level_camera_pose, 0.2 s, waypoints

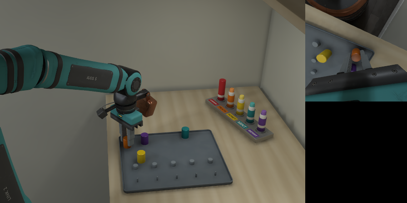R -85 791 1089, 0 100 0, -68 0 73, 26. Camera 823, 0 51 86, 100 0 0
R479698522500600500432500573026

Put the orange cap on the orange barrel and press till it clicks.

R479693522500600500432500573000
